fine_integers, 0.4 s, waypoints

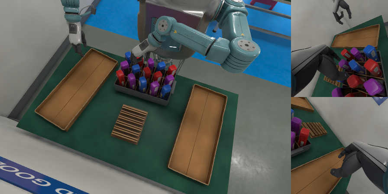R 402 -370 1031, 0 -1 -100, 97 26 0, 30, tips 16 16 124, 15 78 125, 7 44 74. L 359 -79 1028, -1 1 -100, -67 74 1, 32, tips 15 -14 124, 15 -79 125, 7 -44 74. Base. Camera 777 69 1642, -37 -9 -93, -34 94 5
40234,-36990,103055,19057,24886,-48,2955,1560,1615,12392,1488,7761,12525,658,4379,7393,35875,-7900,102758,11339,-29267,-165,3196,1483,-1417,12424,1471,-7862,12492,660,-4365,7381,0,0,0

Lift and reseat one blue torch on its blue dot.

40246,-36968,103026,19060,24897,-33,2917,1571,1603,12393,1482,7782,12526,659,4380,7405,35591,-10509,99957,11313,-29281,-61,3217,1498,-1478,12424,1473,-7881,12494,661,-4400,7357,-6,0,0
